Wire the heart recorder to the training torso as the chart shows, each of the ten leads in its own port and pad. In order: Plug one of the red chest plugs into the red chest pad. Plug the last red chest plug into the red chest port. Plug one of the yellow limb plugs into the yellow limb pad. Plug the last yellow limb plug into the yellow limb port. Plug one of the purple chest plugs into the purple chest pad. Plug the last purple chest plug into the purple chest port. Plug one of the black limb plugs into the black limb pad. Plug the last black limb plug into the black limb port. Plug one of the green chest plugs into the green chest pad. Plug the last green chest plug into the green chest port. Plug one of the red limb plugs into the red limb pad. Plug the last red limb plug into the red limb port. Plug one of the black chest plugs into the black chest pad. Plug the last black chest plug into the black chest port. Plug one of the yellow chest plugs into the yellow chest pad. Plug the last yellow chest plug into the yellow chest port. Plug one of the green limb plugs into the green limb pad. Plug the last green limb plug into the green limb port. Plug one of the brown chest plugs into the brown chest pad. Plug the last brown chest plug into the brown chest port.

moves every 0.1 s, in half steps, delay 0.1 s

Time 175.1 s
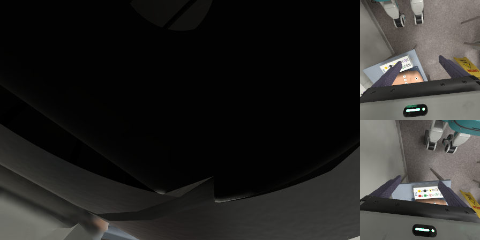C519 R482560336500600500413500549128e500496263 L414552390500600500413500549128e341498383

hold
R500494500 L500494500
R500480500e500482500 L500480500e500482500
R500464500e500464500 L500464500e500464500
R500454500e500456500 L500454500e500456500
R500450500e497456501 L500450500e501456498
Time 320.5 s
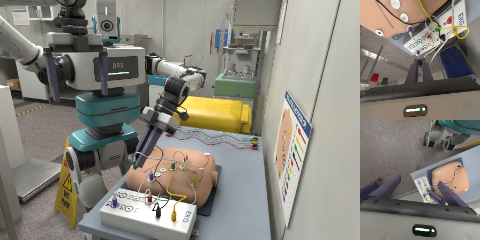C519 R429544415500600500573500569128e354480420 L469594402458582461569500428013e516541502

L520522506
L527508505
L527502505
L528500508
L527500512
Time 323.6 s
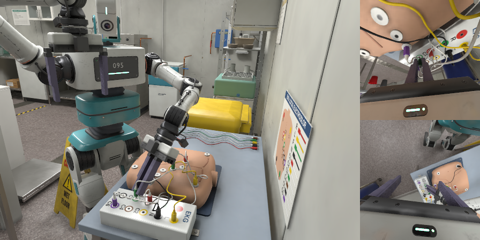C519 R429544415500600500573500569128e354480420 L470616401458582460569500428013e512553501

L525498520
L523496524
L516498517
L502500508
L482500495
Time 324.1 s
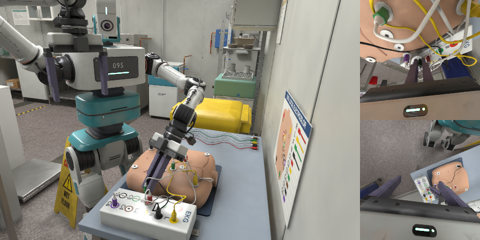C519 R429544415500600500573500569128e354480420 L477615404459582460570500428013e517554506

L466498484
L463490480
L471484482
L483488489
hold
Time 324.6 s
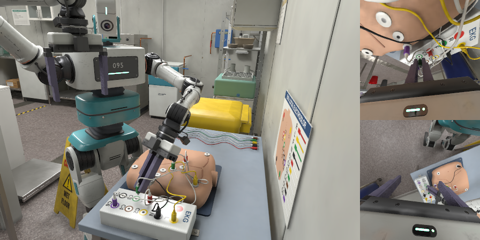C519 R429544415500600500573500569128e354480420 L470613401459582460569500428013e513553501

L498498499
hold
hold
hold
L500510500e499496497
L500518500
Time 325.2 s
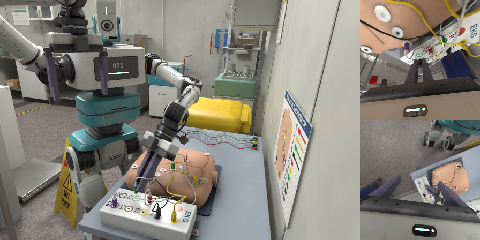C519 R429544415500600500573500569128e354480420 L469613401458582460569500428013e513553501

L498518499
L500514500
L502512501501500498500
L503514504
L502510501501500498500
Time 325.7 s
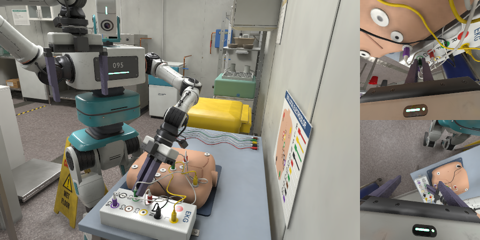C519 R429544415500600500573500569128e354480420 L469617401459582461569500428013e512554500

hold
hold
L504512502
L504520505504500497500
L508526506505500496500
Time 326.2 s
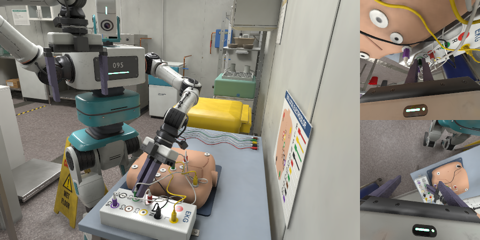C519 R429544415500600500573500569128e354480420 L469618401459582461569500428013e512554500

L510532507506500494500
L510526507
L510522507
L504510505503500499500
L500498500499500502500
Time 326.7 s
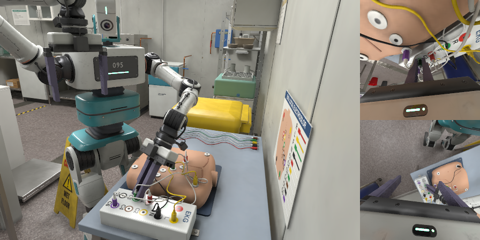C519 R429544415500600500573500569128e354480420 L469619401459582461569500428013e511555500

L500494500
hold
hold
L500494500500500500510
L500494500499500502507
hold
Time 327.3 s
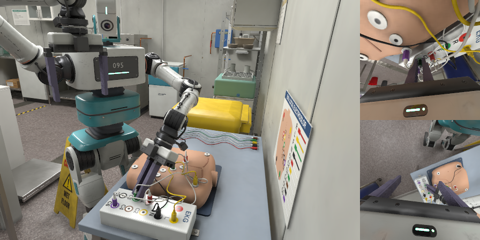C519 R429544415500600500573500569128e354480420 L469619401459582461569500428013e511555500

hold
L496486495
L485460485
L483456484
L491476491
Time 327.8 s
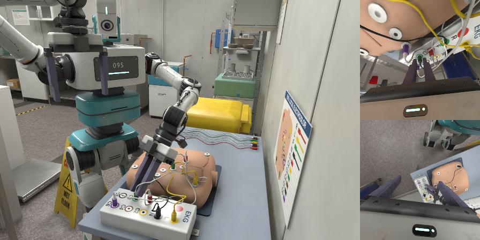C519 R429544415500600500573500569128e354480420 L468614399458582460569500428020e511553499

L498488495
hold
hold
hold
hold
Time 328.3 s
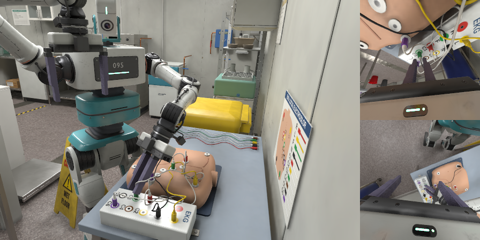C519 R429544415500600500573500569128e354480420 L467612398458582461569501428020e510552498

L500496500498500499489
hold
hold
hold
L500496500
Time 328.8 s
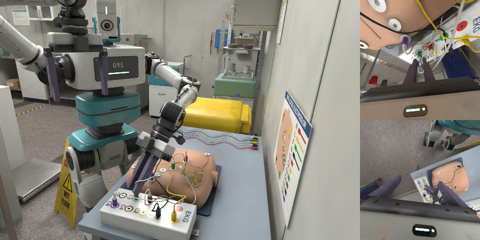C519 R429544415500600500573500569128e354480420 L467612398459582460569500428008e510552498

L500496500500500500497
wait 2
L500500500
L501504503500500500500
L504516505503500499500
L507530508506500497505
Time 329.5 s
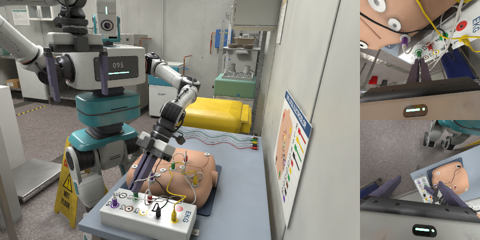C519 R429544415500600500573500569128e354480420 L467612398459582460569500428007e510552498

L511544513508502493500
L514558517509502491500e493508496
L517562516
L517560516510500494497
L510546510509500496500
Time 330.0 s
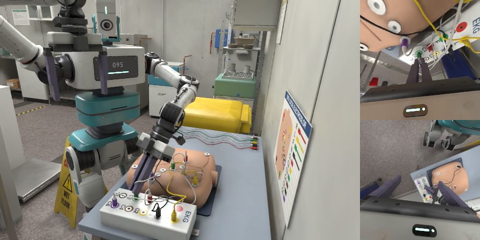C519 R428544415500600500573500569128e354480420 L467613399460583461568499427009e509551497

L503522504504498500500
L500510500499498502500
L498508499500498500508
hold
hold
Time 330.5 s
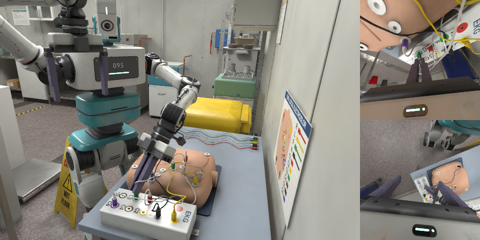C519 R429544415500600500573500569128e354480420 L467613399459582461569500428008e510552498

L500508500
hold
hold
L500508500500500500516
hold
hold
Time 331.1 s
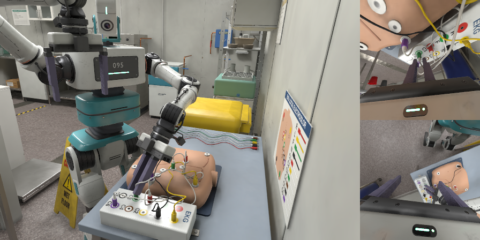C519 R429544415500600500573500569128e354480420 L467614398459583461569500428025e510552498

hold
L505488507
L515462515
L522436519505492496500
L524418522510482490500e527432510
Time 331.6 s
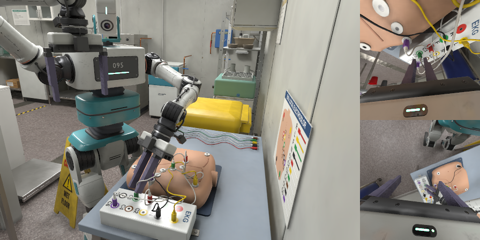C519 R429544415500600500573500569128e354480420 L469611400459583461569500428024e512551500

L524428536514474487500e528426515
L522452557518470487500e527440521
L518476576520470488500e529452527
L518488580520472488500e525456529
L516494581521472491500
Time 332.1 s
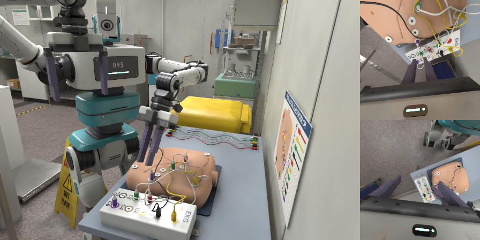C519 R429544415500600500573500569128e354480420 L474595413478591465585500447025e520534505

L516494581521470491500
L517496582523470492500
L515498583524472493500
L515500583523472494500
L515500583525470495500e510478519
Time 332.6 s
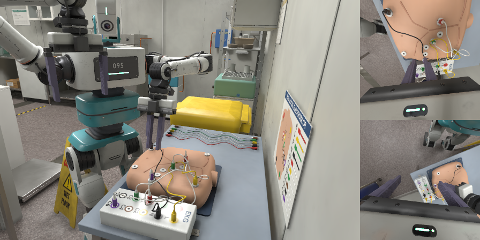C519 R429544415500600500573500569128e354480420 L479593435494598479596500472025e525526511

L515498583524470497500e508478518
L516500581524470497500e511484522
L516500581525472500500e514490525
L516500581524472502500
L515500583524470502500
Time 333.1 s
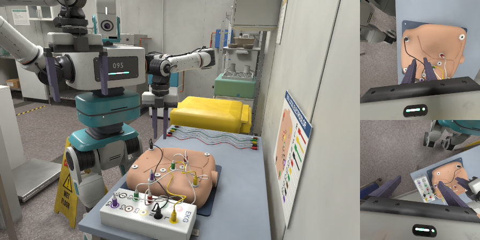C519 R429544415500600500573500569128e354480420 L483593458500600500600500500025e528521518

L515500583524470502500
L514500580523472503500
L514500580522472505500
L516502581521470507500
L516502581523470508500
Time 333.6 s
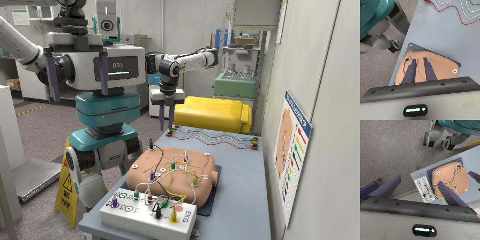C519 R429544415500600500573500569128e354480420 L487593480494598520596500528025e533521529

L516504581522472510500e516506559
L514506580519472510500
L514506580519470510500
L516508581521470511500
L516510581520472513500
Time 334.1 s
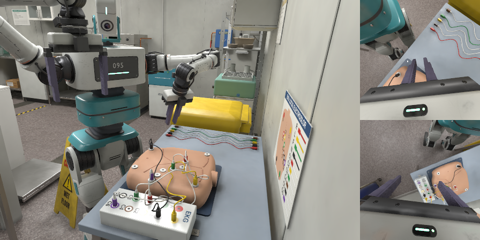C519 R429544415500600500573500569128e354480420 L491594503477591534584500555025e538525548

L514514580517472514500
L515518578517472516500
L515520578517470516500
L513524577515470515500
L514530576514472517500
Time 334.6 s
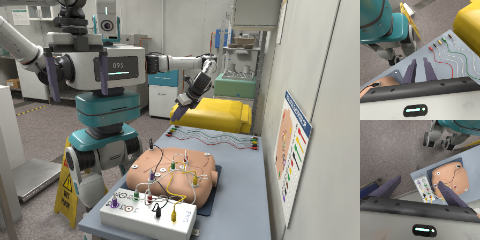C519 R429544415500600500573500569128e354480420 L495598525454580539565500576025e537531572

L514536571513472518500
L514544567513472518500
L512554559510472519500
L508562548508472518500
L505562532508478515500
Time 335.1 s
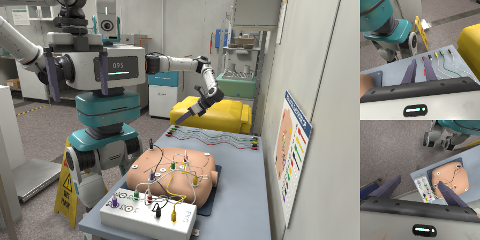C519 R429544415500600500573500569128e354480420 L498609544431565531541501591025e530537591

L504558518504486509500
L502542505503492504500e506504489
L500518500
hold
hold
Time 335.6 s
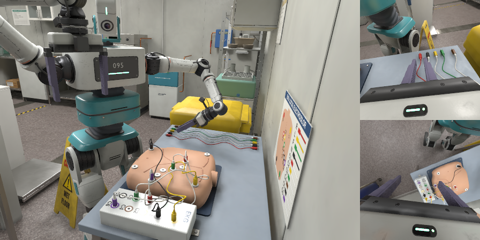C519 R429544415500600500573500569128e354480420 L499622549421557524529500596025e530540590

hold
hold
L472504510500500500505
L443510517
L437516521
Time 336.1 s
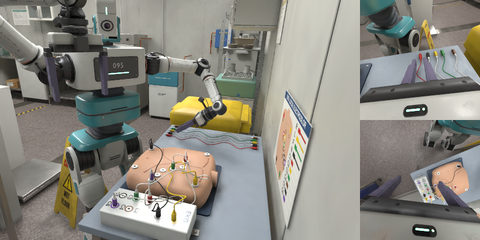C519 R429544415500600500573500569128e354480420 L497622550422558524529500596025e530540591

L445520518
L467528512
L491532504
L500530500
L501522498
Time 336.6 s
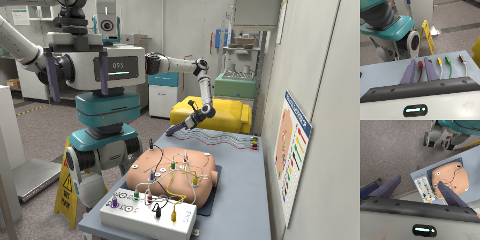C519 R429544415500600500573500569128e354480420 L485629554422557524529500596030e528541594

L500512500
hold
hold
L500502500500500500470
hold
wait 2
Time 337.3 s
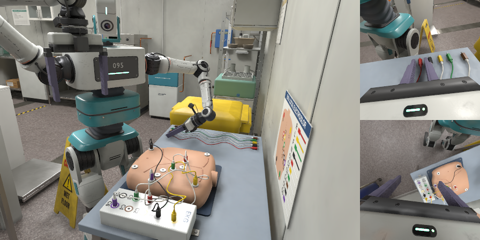C519 R429544415500600500573500569128e354480420 L485632553421557524529500596029e529542592

hold
hold
hold
hold
L500486500499502497500
L501456498498504492500
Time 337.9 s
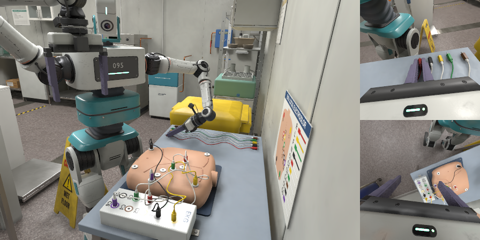C519 R429544415500600500573500569128e354480420 L485631553422557524529500596013e529542592

L504430493494510486500
L507420488493516478500
L510420481491520475500
L515422472487522473500
L521428461487522473500
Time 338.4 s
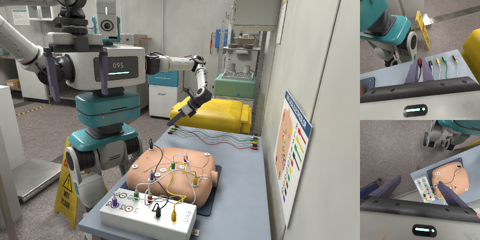C519 R429544415500600500573500569128e354480420 L487612550438573528541500591013e524537600

L526436452486522475500
L528444444484522475500
Re500500500 L531452437482520474500e526474455
L534462432482520474500
L536470429479520475500
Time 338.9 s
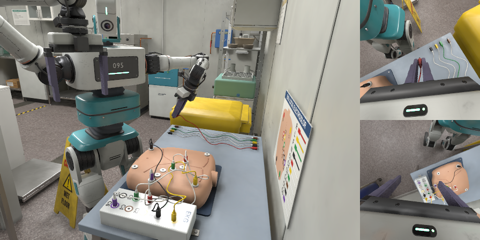C519 R429544415500600500573500569128e354480420 L495596535465590526559500581013e529532593

L539478428478522477500
L539484428478522477500
L540490426477520476500
L541496424476520478500
L539498423475520480500
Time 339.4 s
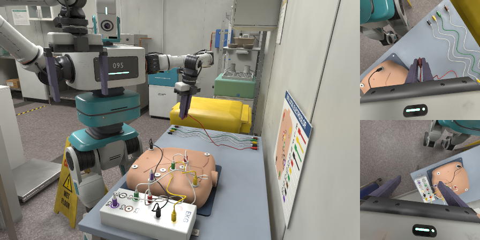C519 R429544415500600500573500569128e354480420 L506591515491599511574500567013e534527580

L538500425474522481500e504492480
L540502426474522481500e503496486
L540504426472520480500e502500492
L540508426471520482500
L540510426470522484500
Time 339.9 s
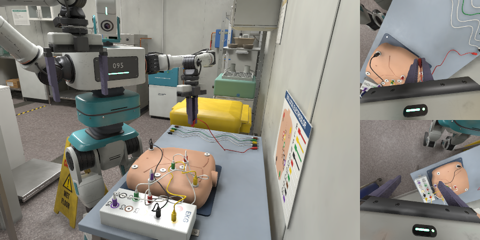C519 R429544415500600500573500569128e354480420 L517592494509599486586499551013e536525574

L540514426469522486500
L539518428468520487500
L537526431470520488500
L535538435469520490500
L528546447472518492500
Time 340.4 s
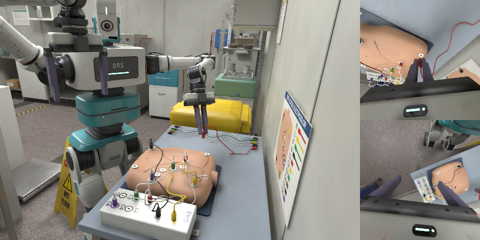C519 R429544415500600500573500569128e354480420 L527596475515590460594500534013e536531575

L517550468480512494500
L508538486488506498500
L504520497
hold
hold
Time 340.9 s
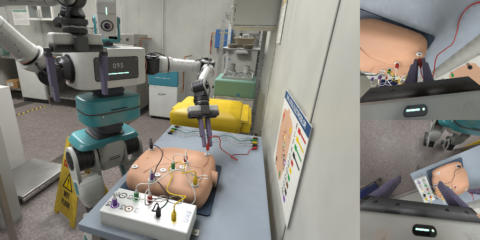C519 R429544415500600500573500569128e354480420 L531606467514582444597500524013e536537577

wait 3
L497508501
L497516501e501500498
L499516502e501498498
L502512501
L502512501
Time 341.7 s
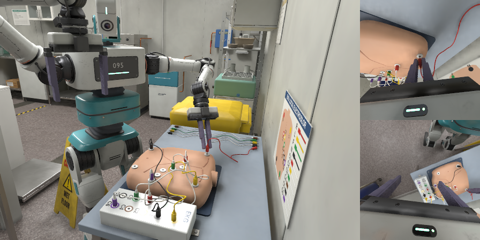C519 R429544415500600500573500569128e354480420 L531609468514582444597500524013e536537577

L500516504503500499500
L499520506504500500500
L500526509505500503500
L501532512507498504500
L500536513510498503500
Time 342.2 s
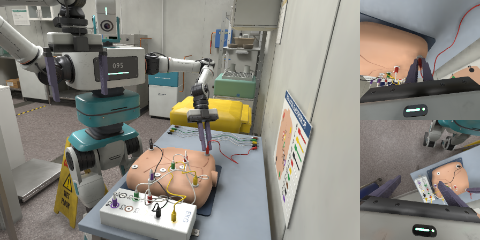C519 R429544415500600500573500569128e354480420 L531611467514582444597500524013e536538577

L500532513
L501526512
L499514506505500503500
L500502500500500500500
L498498499
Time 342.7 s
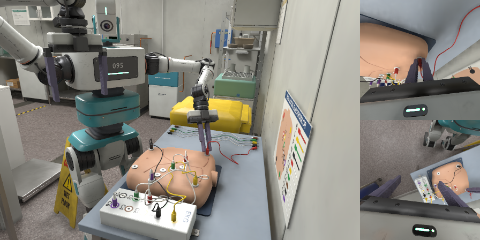C519 R429544415500600500573500569128e354480420 L531612468514582445597500524013e536538577

hold
hold
L500498500500500500511
hold
hold
hold
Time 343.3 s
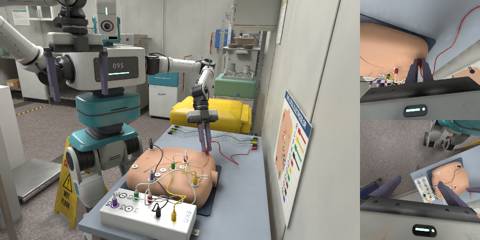C519 R429544415500600500573500569128e354480420 L531612468514582445597500524013e536538576

hold
hold
L499496502
L498476512
L496452525502502501500
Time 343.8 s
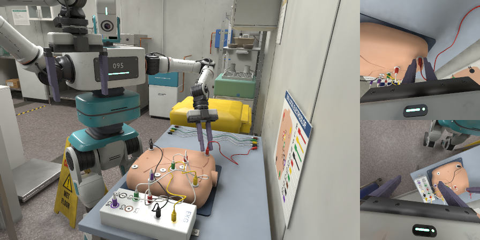C519 R429544415500600500573500569128e354480420 L531611468514582445597500524024e536538577

L494440528512510502500
L496440529522518505500
L507452529527522505500
L522466530529524504500
L535478532529524502500e506474472
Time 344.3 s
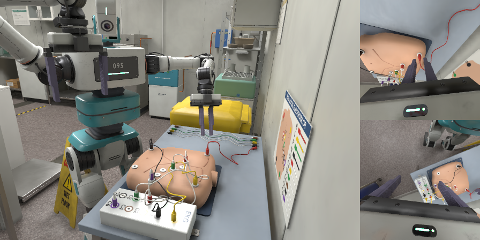C519 R429544415500600500573500569128e354480420 L531596476505590458599500511024e535532580

L544488533530524500500
L548492533528524499500
L548494533528524499500
L548496533529522497500
L549498531528522495500
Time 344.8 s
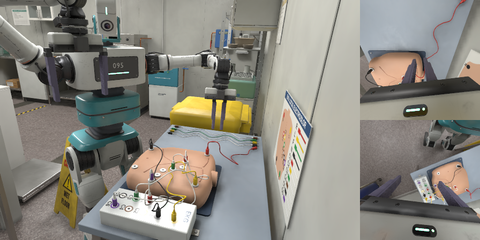C519 R429544415500600500573500569128e354480420 L544593485497599483599501487024e537527573

L549500531529524493500
L549500531528524490500
L549500531528522490500
L551500532526522489500e501484464
L551502532526524489500
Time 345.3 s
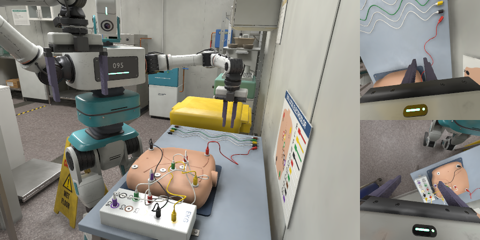C519 R429544415500600500573500569128e354480420 L557593494503599510594501466024e538525562

L549502531525524486500
L549506531524522485500
L549510531525522484500
L547514530525524484500
L546518529525524484500
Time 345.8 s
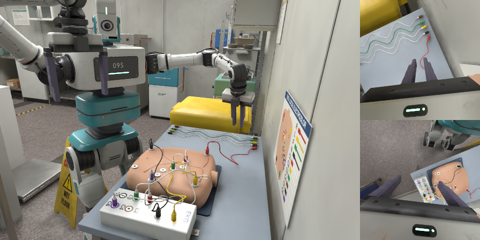C519 R429544415500600500573500569128e354480420 L571594503520593531584500446024e538523555

L544524528523522483500
L542528527519522481500
L539534525519524481500
L534540521520524479500e500508491
L530546516519524478500e500512487
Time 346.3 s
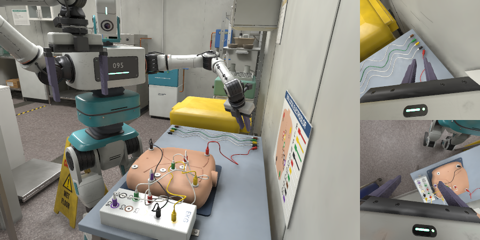C519 R429544415500600500573500569128e354480420 L582601510541581541571500430024e538526553

L523550512517524477500
L517554511517522477500
L511554508514522478500
Re501500498 L507554504511518483500e499540488
L504548502507512488500e498544495
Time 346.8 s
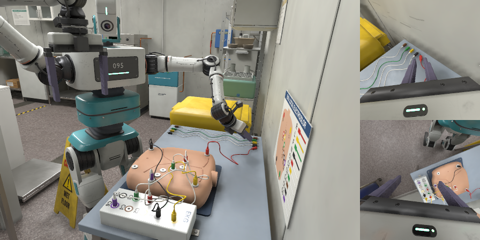C519 R429544415500600500573500569128e354480420 L588617514567561541553500415024e538532548

L502528501504506493500e498528495
Le499508497
hold
hold
L527506517500500500505
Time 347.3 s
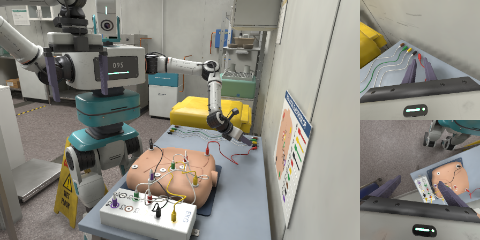C519 R429544415500600500573500569128e354480420 L588621514571557540549500413024e538538547

L551512532e502512530
L555520537e501524532
L547524530
L529526518
L511530506
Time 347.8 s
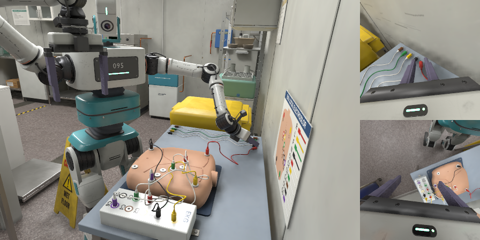C519 R429544415500600500573500569128e354481420 L600626521571557541550500413029e538542552

L500530500
L498522499
L500512500
hold
hold
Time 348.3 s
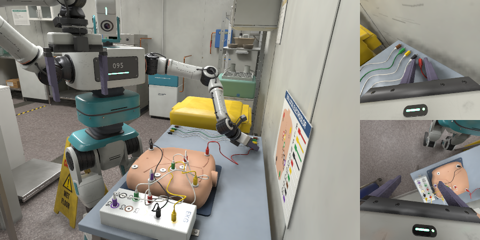C519 R429544415500600500573500569128e354480420 L600632522572557541549500413029e538546551

hold
L500504500499500502471
hold
hold
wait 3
L500488500499500502500
